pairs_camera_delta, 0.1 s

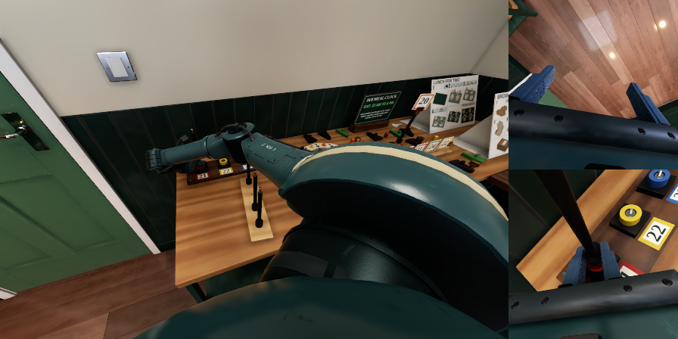R -233 -33 739, 35 -2 94, 90 28 -33, 22. L -473 394 -31, -1 77 64, -50 55 -66, 110. Base. Head -53 40. Camera 503, 0 -77 -64

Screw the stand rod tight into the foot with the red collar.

R: position x=+0 y=+0 z=+0 grip=+26 | L: position x=+0 y=+0 z=+0
